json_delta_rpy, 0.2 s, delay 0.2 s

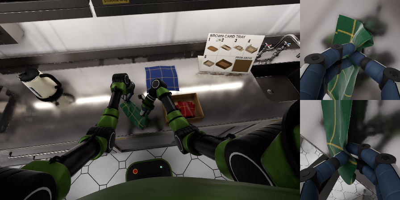R 456 -27 78, -19 23 -96, 61 -73 -29, 0, tips 0 -9 144, 12 3 147, -12 2 145. L 588 82 77, -19 22 -96, 61 -74 -29, 0, tips 0 9 144, 12 -1 146, -12 -2 145. Base. Camera 100 -10 927, 48 -7 -88, -15 -99 0

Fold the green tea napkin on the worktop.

{"right": {"position": {"x": 6.3, "y": -8.6, "z": -8.6}}, "left": {"position": {"x": 6.3, "y": -8.6, "z": -8.1}, "rotation": {"roll": -0.4, "pitch": -0.1, "yaw": 0.0}}}
